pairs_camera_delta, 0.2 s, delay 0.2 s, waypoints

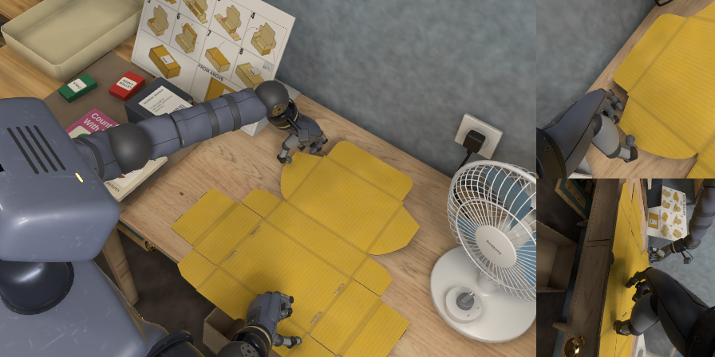R 37 274 1172, 64 27 72, -28 -79 54, 46, tips 10 5 123, 15 89 125, 6 44 75, -10 40 66, -21 39 60. L 74 -46 1410, -14 70 70, -84 29 -46, 34, tips 15 -13 110, 16 -80 111, 6 -44 74, -10 -40 66, -21 -39 60. Base. Camera 1116, 1 -60 -80

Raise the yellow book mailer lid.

R: position x=+1 y=+7 z=+9 rotation rx=-2.2 ry=-0.2 rz=+0.0 grip=+6 thumb thumb_x=+1 thumb_y=-1 thumb_z=+0 index index_x=+8 index_y=+9 index_z=-1 middle middle_x=+0 middle_y=-1 middle_z=+0 ring ring_x=+0 ring_y=+0 ring_z=-1 little little_x=+0 little_y=+0 little_z=+0 | L: position x=-2 y=+9 z=-1 rotation rx=+0.0 ry=+0.5 rz=+0.3 grip=-1 thumb thumb_x=+0 thumb_y=+0 thumb_z=+0 index index_x=+0 index_y=+0 index_z=+0 middle middle_x=+0 middle_y=+0 middle_z=+0 ring ring_x=+0 ring_y=+0 ring_z=+0 little little_x=+0 little_y=+0 little_z=+0 | base forward=+0 left=+0 turn_left=+0.0
